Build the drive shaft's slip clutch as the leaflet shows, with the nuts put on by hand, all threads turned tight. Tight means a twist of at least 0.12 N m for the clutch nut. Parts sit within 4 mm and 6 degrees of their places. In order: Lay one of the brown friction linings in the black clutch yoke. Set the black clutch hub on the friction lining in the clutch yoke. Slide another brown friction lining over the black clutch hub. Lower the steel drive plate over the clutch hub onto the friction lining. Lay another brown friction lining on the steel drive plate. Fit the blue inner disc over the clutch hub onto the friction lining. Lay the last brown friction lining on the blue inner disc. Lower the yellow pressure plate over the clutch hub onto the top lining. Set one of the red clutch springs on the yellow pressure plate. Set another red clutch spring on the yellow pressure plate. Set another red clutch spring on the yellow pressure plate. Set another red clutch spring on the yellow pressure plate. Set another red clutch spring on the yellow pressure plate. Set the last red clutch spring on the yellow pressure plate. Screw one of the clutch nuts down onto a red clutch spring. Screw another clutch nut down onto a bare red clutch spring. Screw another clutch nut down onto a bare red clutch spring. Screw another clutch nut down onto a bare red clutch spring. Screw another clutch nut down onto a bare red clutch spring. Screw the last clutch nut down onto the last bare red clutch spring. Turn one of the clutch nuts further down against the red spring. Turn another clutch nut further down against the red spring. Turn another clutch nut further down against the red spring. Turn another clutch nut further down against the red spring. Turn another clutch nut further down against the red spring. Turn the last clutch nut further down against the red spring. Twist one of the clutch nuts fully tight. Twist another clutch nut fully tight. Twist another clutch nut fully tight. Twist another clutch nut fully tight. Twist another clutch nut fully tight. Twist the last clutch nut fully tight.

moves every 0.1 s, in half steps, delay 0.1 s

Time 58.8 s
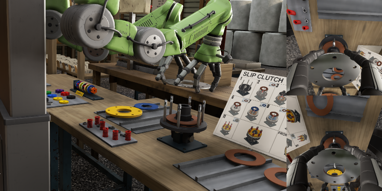C513 R552549519489598514421500439050t520467647i518533647m482603628r482396628e499513467 L532550545512598486578500563051t520533647i518466647m482398630r482602629e456523543

R484502504 L500500484e500500500
R484504504 L500500484e500496500
R484504507 L499500486e500498500
R483504509 L500502488e502500501
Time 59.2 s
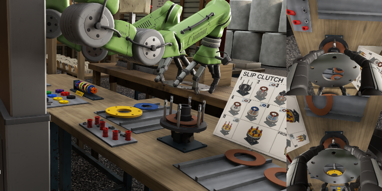C513 R551551518489598514421500439050t520467647i518533647m482603628r482396628e498515466 L531551544512598486578500563051t520533647i518466647m482398629r482602629e455523542

R485502510 L499502490e503500499
R485502510 L500500488e501498498
R486500508
L502494488
